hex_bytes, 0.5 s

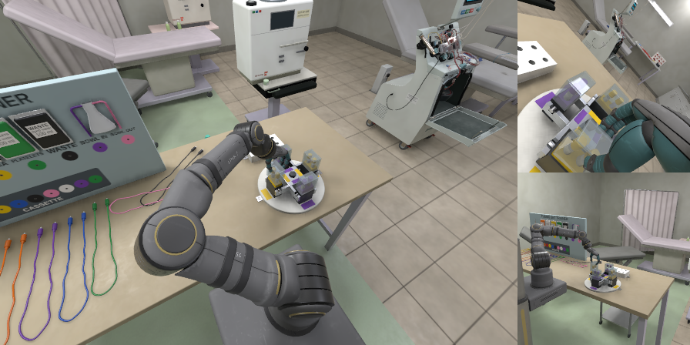R 60 524 480, -1 100 0, 88 1 48, 30, tips 11 18 104, 18 60 105, 4 61 105. Base. Camera 673, 0 75 66, 100 0 0

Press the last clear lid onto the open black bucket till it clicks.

7FD8028EA80080081CCF1810804800800800800800800800800800800
